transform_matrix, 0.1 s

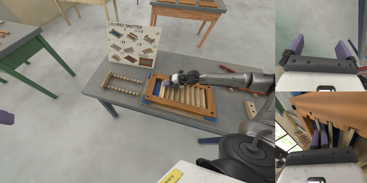R 422 -414 37, 54 46 -70, -54 -46 -71, 5. L 501 323 290, 0 0 -100, 0 -100 0, 94. Base. Head -33 60. Camera 216 -36 587, 42 -27 -87, -55 -84 0
right matrix: 0.651 -0.535 0.538 0.422 -0.759 -0.457 0.463 -0.414 -0.002 -0.710 -0.704 0.037; gripper: 0.005
left matrix: 1.000 0.002 -0.002 0.501 0.002 -1.000 0.000 0.323 -0.002 0.000 -1.000 0.290; gripper: 0.094
base: 0.000 0.000 0.000
head: -0.577 1.046

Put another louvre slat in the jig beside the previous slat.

right matrix: 0.650 -0.535 0.539 0.424 -0.760 -0.457 0.463 -0.413 -0.001 -0.711 -0.703 0.035; gripper: 0.020
